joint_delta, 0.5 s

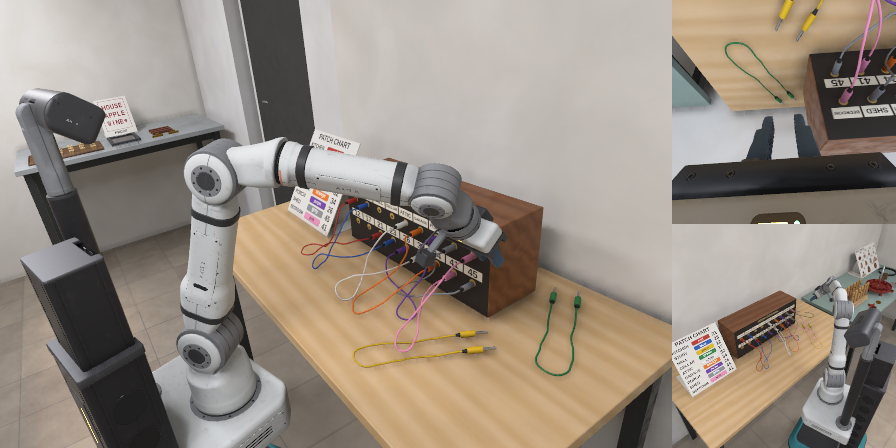R joints 63 11 90 35 57 -63, 420 -461 235, 61 -13 -78, 22 98 0, 24. Torso joints 290. Base. Camera -280 -789 682, 63 65 -43, 68 -72 -11

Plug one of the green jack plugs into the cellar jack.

R484532478507487500500 B500500500
